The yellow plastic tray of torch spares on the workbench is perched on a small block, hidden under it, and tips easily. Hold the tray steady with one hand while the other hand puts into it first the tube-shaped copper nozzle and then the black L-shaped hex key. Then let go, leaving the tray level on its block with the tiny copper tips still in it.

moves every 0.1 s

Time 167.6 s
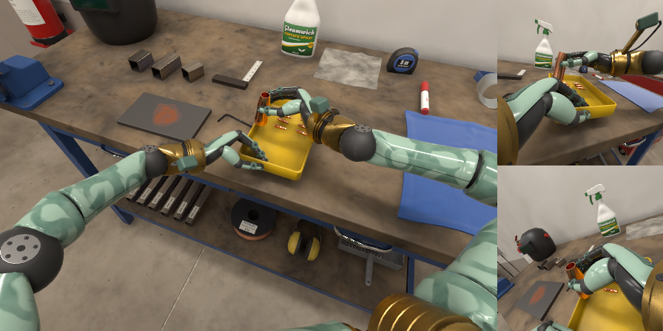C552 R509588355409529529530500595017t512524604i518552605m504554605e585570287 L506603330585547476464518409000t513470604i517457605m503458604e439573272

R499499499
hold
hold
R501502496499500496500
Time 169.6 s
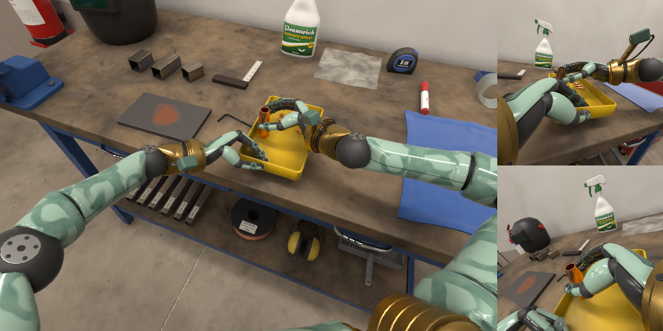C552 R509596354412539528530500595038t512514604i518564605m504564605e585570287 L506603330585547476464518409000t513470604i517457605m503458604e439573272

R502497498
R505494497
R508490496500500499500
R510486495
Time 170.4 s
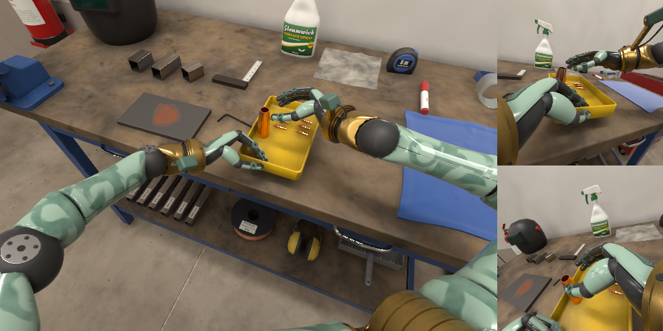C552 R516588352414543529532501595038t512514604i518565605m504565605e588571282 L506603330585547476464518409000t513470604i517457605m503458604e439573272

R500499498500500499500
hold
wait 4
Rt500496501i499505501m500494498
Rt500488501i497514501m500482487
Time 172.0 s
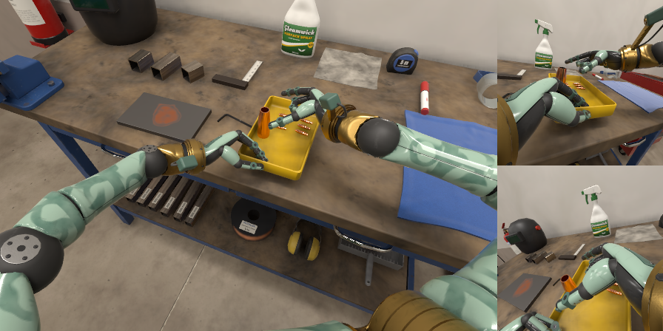C552 R516588352415544528532501595061t513490603i513589603m505537563e588571282 L506603330585547476464518409000t513470604i517457605m503458604e439573272

R497495501498502497500t500510499i499488497
R493489505495504492500t500514494i499482489
R489486508494506488500t500514488i500485487
R486486511493507486500t500511488i501490491
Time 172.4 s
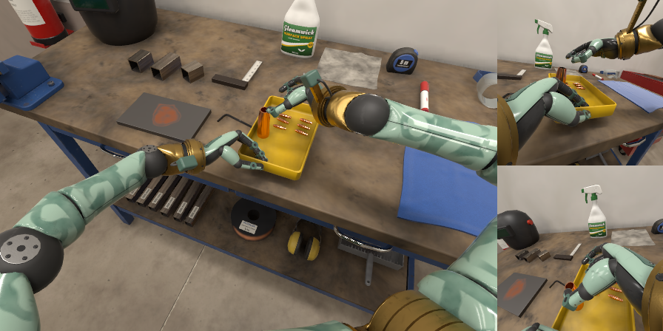C552 R513585355423557530538503592034t513507596i513569593m505536563e583563287 L506603330585547476464518409000t513470604i517457605m503458604e439573272

R484490513492507485500t501511492i501492497
R483496514492507485500t501509496i501497499e460470519
R483502514492508485500t500501500i500497500e457478519
R483506513492508485500t500501499i501495499m500500499
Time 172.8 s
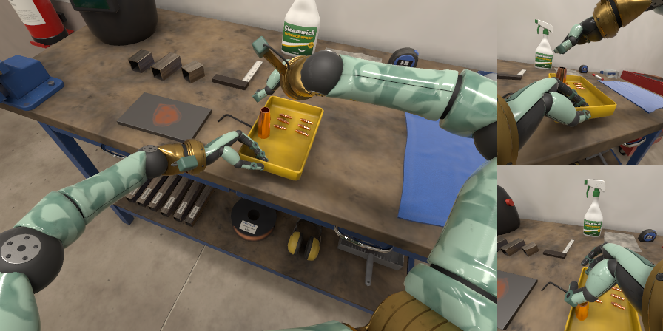C552 R506585362442576529550505587023t513514591i513563591m505536562e568549294 L506604330585547476464518409000t513470604i517457605m503458604e439573272

R485509512492508485500t500502500i500498500m501500500
R486512511493507485500t500501499i500499499
R487515510493507485500i500501500m500500501
R489517508492507485500i500499500m499500500
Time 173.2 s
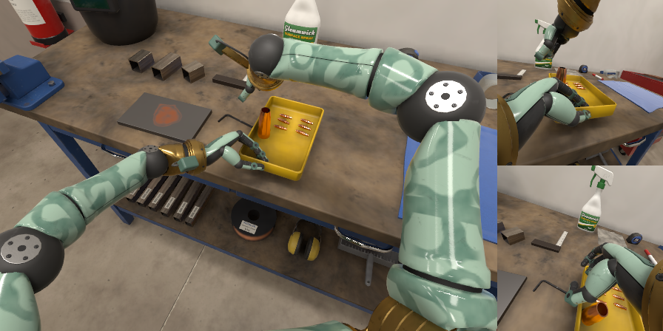C552 R501591368464590523560503580021t513515590i514561591m505536563e548546300 L506604330585547476464518409000t513470604i517457605m503458604e440573271

R490519507493507486500t500503500i500496500m500500498
R491520506494506488500t501505500i501494499m500500497
R493521504496504492500t501501500i500502500m500500501
R495520501498502496500m500500502
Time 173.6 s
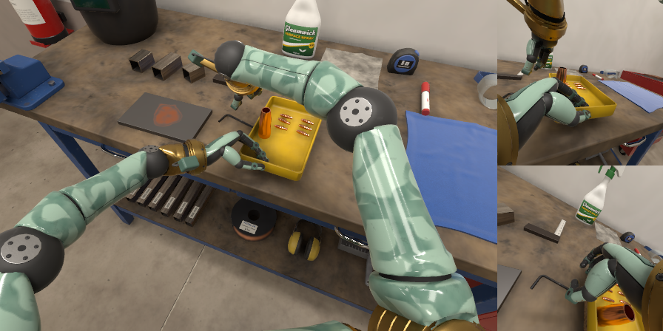C552 R498600371480596517566501575017t514518590i514559591m505536562e532553303 L507604330585547476464518409000t513470604i517457605m503458604e440573271

R498513500t500499500i499504501
hold
R500500497
hold
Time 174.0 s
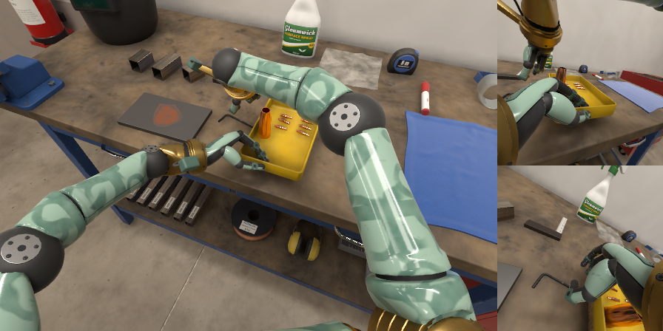C552 R498603371480597517566501575019t514517590i514562591m505536563e530555304 L507603330585547476464518409000t513470604i517457605m503458604e440573271

R500500497t500502500i500498500
R499506499t500505500i500495500
R497513500
R496518501i500496500
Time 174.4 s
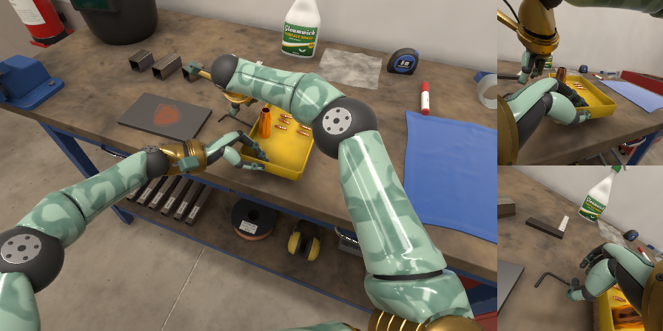C552 R497607372480597517566501575013t514522590i514557592m505536563e528557304 L507604330585547476464518409000t513470604i517457605m503458604e440573271

R495520502
R496518501t500501500i500498500
R497516500t500499500i500498499m500500499
R498514499i500499500m500500499
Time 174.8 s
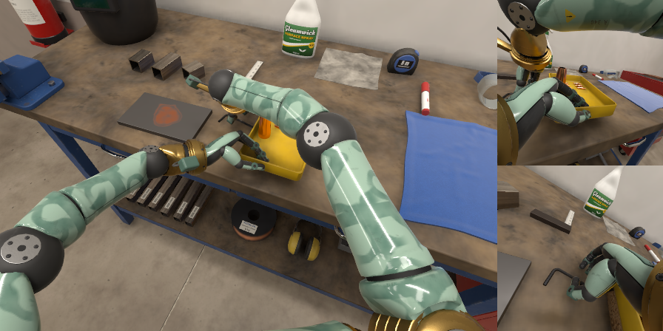C552 R495614374480597517566501575011t514522590i515555591m505536562e525563305 L507604330585547476464518409000t513470604i517457605m503458604e440573271

R500512498t500499500i500499500
R500508497t500503499i500497499m500500499
R500506496t501500500i500499500m500500501
R500503496t501501500i500501500
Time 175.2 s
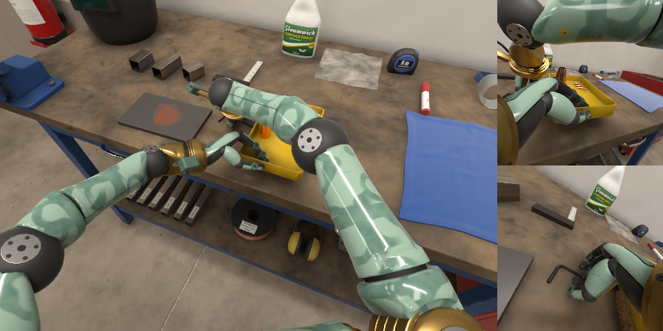C552 R495618375480597517566500575009t514523590i515553591m505536562e523566305 L507603330585547476464518409000t513470604i517457605m503458604e440573271

hold
Rt500501501
Rt500501501i500499501
R501501497t500504501i500496501
hold
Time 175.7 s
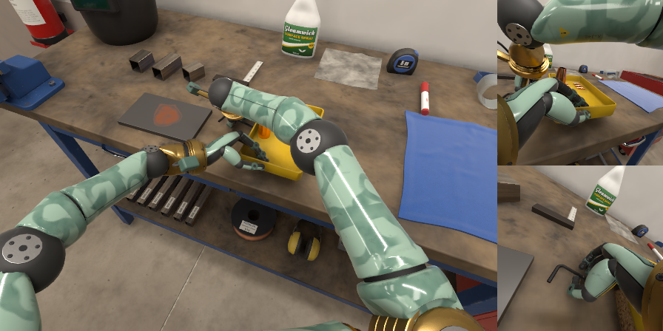C552 R494618375480597517566500575008t515525590i515553591m505536563e523567305 L507604330585547476464518409000t513470604i517457605m503458604e440573272

Rt500504500i501495500
Ri501495500
Ri501495500
Rt499497500i500495500
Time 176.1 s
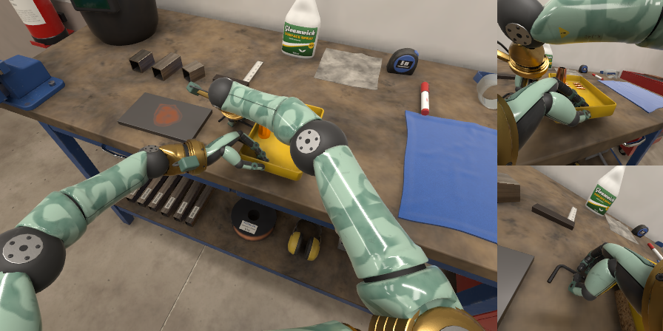C552 R494618375480597517566500575001t515529590i516547591m505536563e523567305 L507604330585547476464518409000t513470604i517457605m503458604e440573272

Ri500496500
Rt499500500i500499500
Rt500504500i500499499m500500498
Rt501506498i501497497m500500497
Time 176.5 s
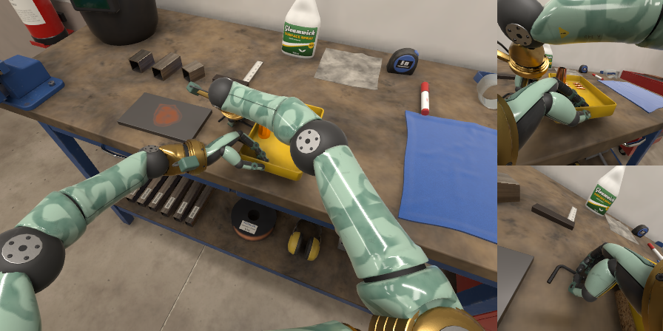C552 R494618375480597517566500575000t515528590i516544591m505536562e523567305 L507604330585547476464518409000t513470604i517457605m503458604e440573272

Rt501506498i501496497
Ri501496499m500500497
Rt500504499m500500497
Rt500505499i500496498
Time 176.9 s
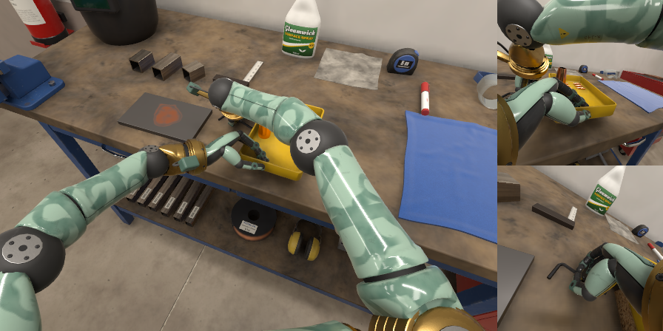C552 R494618375480597517566500575000t515530589i517543591m505536558e523567305 L507604330585547476464518409000t513470604i517457605m503458604e440573272

Rm500500497
Rt500506498i500495497
Ri501495497m500500497
R501497496
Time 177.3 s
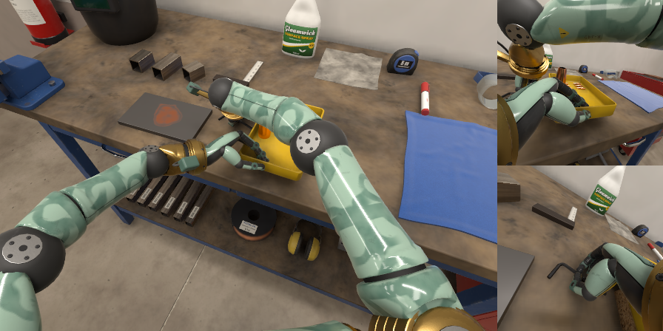C552 R494618375480597517566500575000t515530590i516543591m506537555e523567305 L507604330585547476464518409000t513470604i517457605m503458604e440573272

R500492496
R498483495t500503499i501496498m500501499
R497476494501499500500t500502499i500498499
R496471493501496500500m500501501
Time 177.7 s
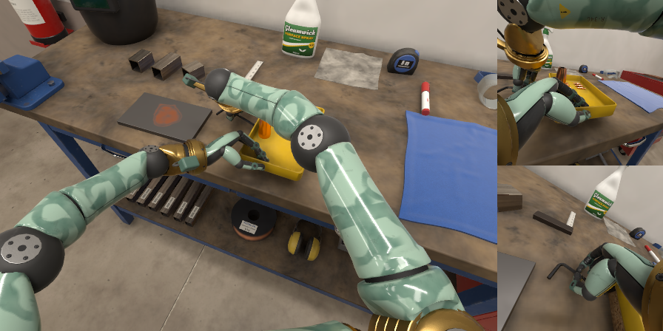C553 R493612374480597517566500575000t515530590i516544591m506537553e523563304 L507604330585547476464518409000t513470604i517457605m503458604e440573271

R496467493500492500500m500500502
R498464492500488500500
R500463490500484501500
R506464487500482501500
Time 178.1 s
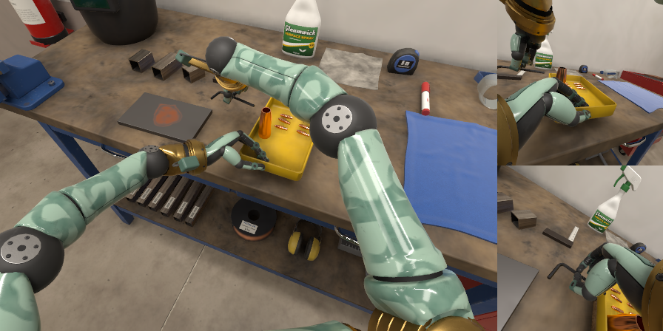C553 R492597372477596513552500586000t515530590i516544591m506537555e529554303 L507604330585547476464518409000t513470604i517457605m503458604e440573271

R512467484500482501500
R519472480500483501500i501497498 Lt500495499i500505498
R524478477500483501500t500503499i501496498
R527485474500482501500t500504499m500500499
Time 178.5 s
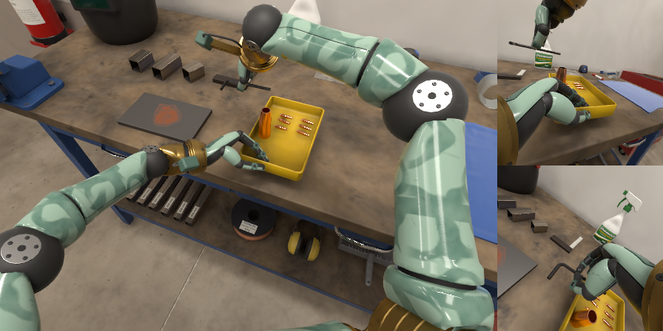C552 R499584364473596507527500596000t515530590i516544591m506537555e547546300 L507604330585547476464518409000t512470604i517457605m503458604e440573271

R528490473500482501500t500504498i500495497
R528495473500482501500t501505498i501495497m500500498
R528501473499482501500i501494496
R526509474499483500500t500506497
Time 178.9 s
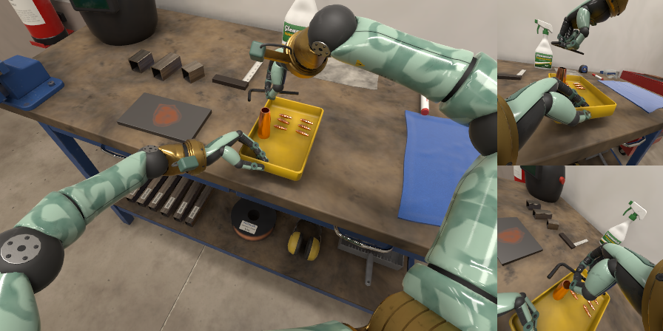C552 R511581353469595500500500600000t515530590i516543591m506537554e568548294 L506604330585547476464518409000t512470604i517457605m503458604e439573271

R523517477500484500500
R516524484499486500500
R509528491499490500500
R503525496499495500500
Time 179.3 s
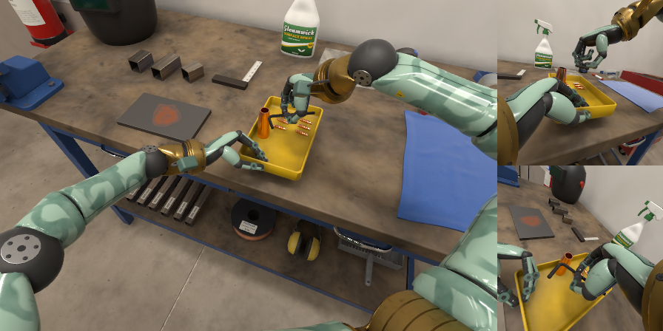C552 R518589347469595495481499598000t515530590i516543591m506537553e579558290 L506604330585547476464518409000t512470604i517457605m503458604e439573272

R500519497t500504498i501495497m500501499
R500512498t500502499i501497498m500501500
Rm500500501
Rm500499502
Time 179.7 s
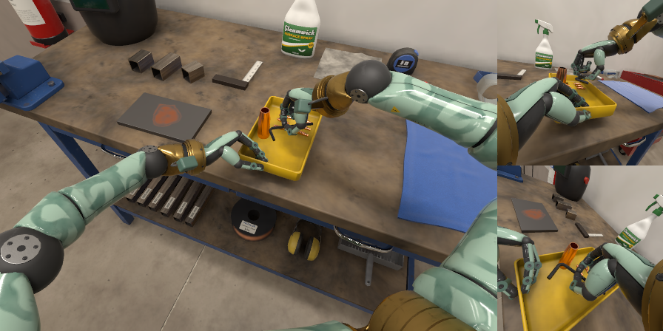C552 R518596346470595493478500598000t515530590i516543592m506538553e580560290 L506604330585547476464518409000t512470604i517457605m503458604e439573271

Rt500503499m500499502
hold
R498506498
R496514499
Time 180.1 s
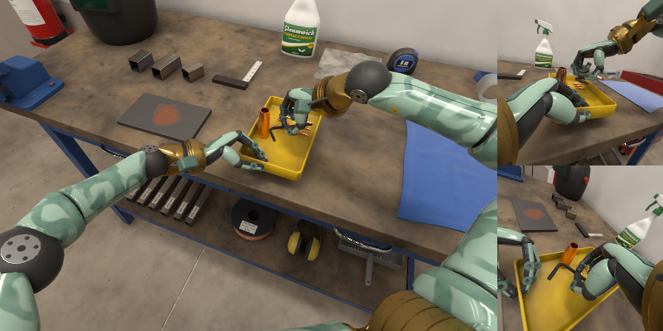C552 R518597346470595493478500598000t515530590i517543591m506537555e580560290 L506604330585547476464518409000t512470604i517457605m503458604e439573272

R496518499500499500500
R498519499 Lt501494498
R499517498
R500514497
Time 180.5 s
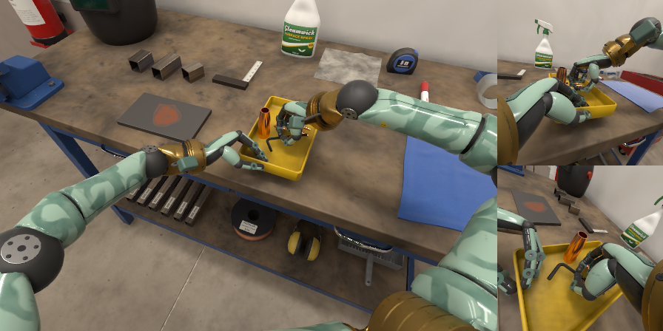C552 R517605347470595493477500597000t515530590i517543591m506537555e579562291 L506604330585547476464518409000t513470604i517457605m503458604e439573271

R500510498
R499506498t500502499m500500501
R499503498t500501500i500499500
R499502498t500499500i500501500m500500499
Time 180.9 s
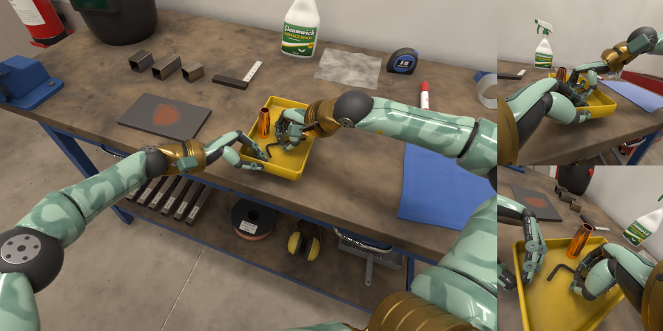C552 R517609347470595493477500597000t515530590i516543592m506537556e579563291 L506604330585547476464518409000t513470604i517457605m503458604e439573272

Rt500498500i500502500m500500499
R500500498t500497500i500503500
Rt500495500i500505500
Rt500494501i499508500m500500503
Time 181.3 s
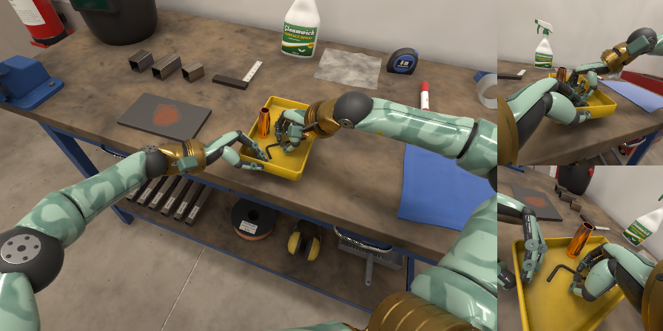C552 R517609347470595493477500597001t515528590i516546592m506537555e579563291 L506604330585547476464518409000t513470604i517457605m503458604e439573272

Rt500495500m500500505
Rm500500505
Ri499502500m500500504
R499500497t500501500
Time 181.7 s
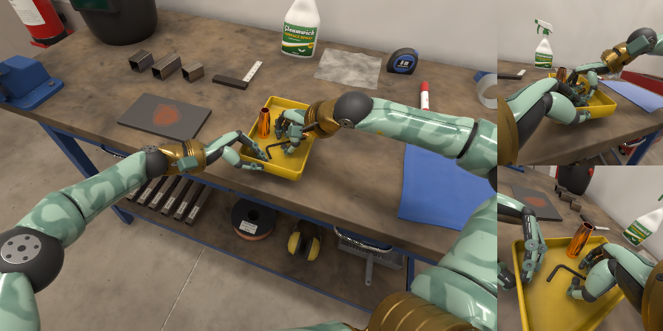C552 R517609347470595493477500597010t515523590i515553592m506537560e579563291 L506604330585547476464518409000t513470604i517457605m503458604e439573272

Rt500502500m500500502
Rt500502500
hold
hold
R500495498 Lt500496499i500503499m500501500
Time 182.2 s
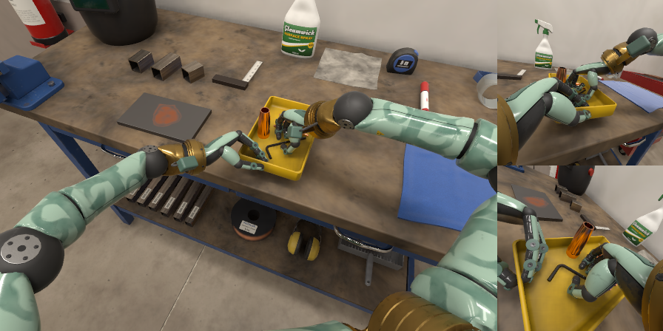C552 R517609346470595493477500597008t515525590i515554592m506537562e579563291 L506604330585547476464518409000t513470604i517457605m503458604e439573272

R501489498 Lt500499500i500501500m500501500
R502483499 Lt500501500i500499500m500499500
R502478499 Lt500503500i500497500m500497500
R504471498 Lt500504500i500496500m500496500
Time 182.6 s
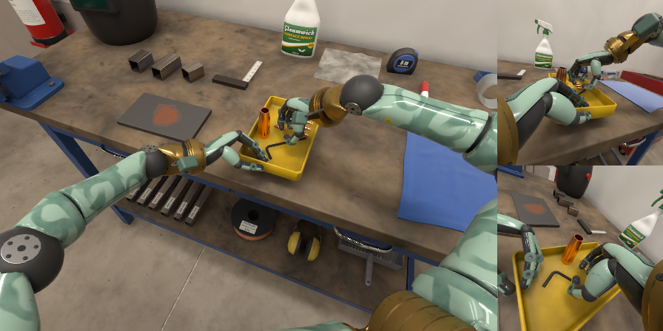C552 R519601347470595493477500597008t515525590i515554592m506537562e580561290 L506604330585547476464518409004t513473604i518455605m503456605e439573272

R506466495 Lt500506500i500491500m500491500
R510465490 Lt500506500i500490500m500489500
R513467484t499495500i499505500 Lt500503500m500491500
R514472482t498488501i498513500
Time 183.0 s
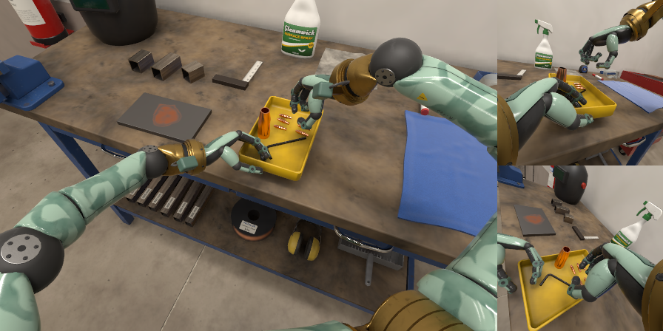C552 R523586342469595493477500597012t514522590i514557592m506537562e582559287 L506604330585547476464518409020t512478604i518445605m503445605e439573272

R512477483t498486501i498515500 L499499497i500498500
R509483486t499489500 L498495498
R507488489 L497490498m501499500
R503494493 L496485498
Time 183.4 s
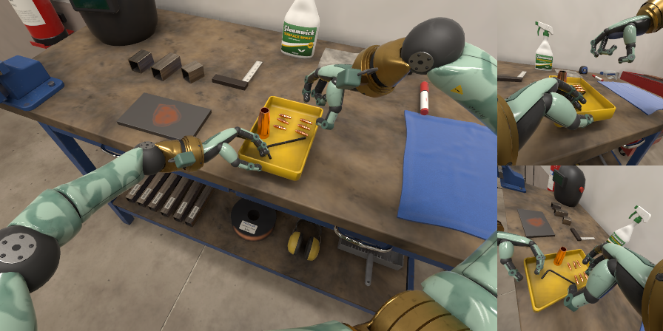C552 R527579338469595493477500597031t513509591i513570592m506537562e585560284 L505601331585547476464518409022t513478604i518443605m503444605e439572272

R500498496 L493480497
L487477495
L481475493t500505500i500495500m500495500
L479477491t500513500i500487500m500486500
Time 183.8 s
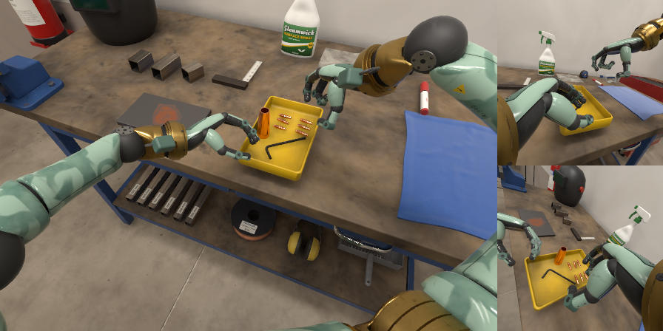C552 R527579337470595493477500597032t513509591i513570592m506537562e585560283 L499591329585547476464518408027t512480604i518441605m504441605e435565269

L480481491t500518500i500482500m500482500
L483486493
L488490494m500493500
L494494495
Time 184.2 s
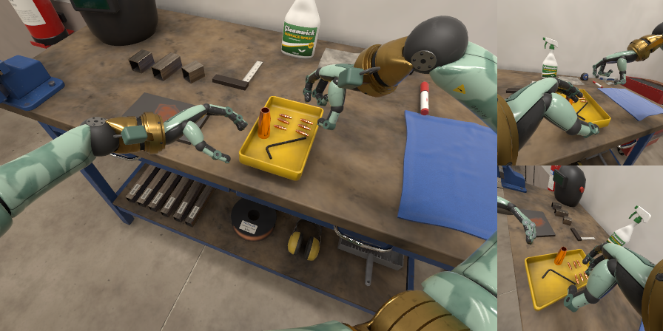C552 R527579337470595493477500597032t513509591i513570592m506537562e585560284 L493585328585547476464518409059t512496604i518425605m504425605e430560266

L498498497
hold
hold
hold
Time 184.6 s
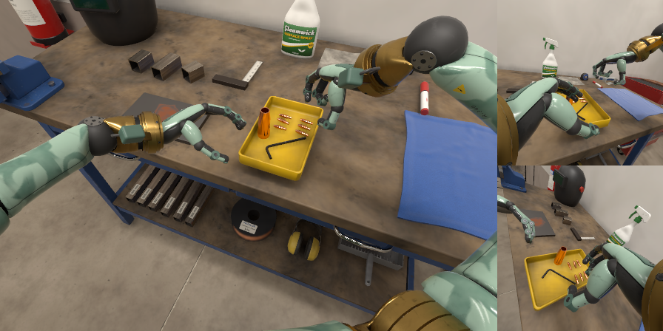C552 R527579337470595493477500597032t513509591i513570592m506537562e585560284 L493585327585547476464518409060t512497604i518425605m504424605e430560266

hold
L499500498
hold
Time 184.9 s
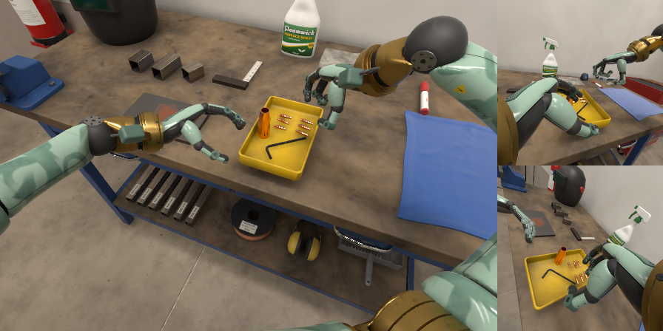C552 R527579337470595493477500597032t513509591i513570592m506537562e585560284 L493585328585547476464518409060t512497604i518425605m504424605e430560266

hold
hold
hold
hold
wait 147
done
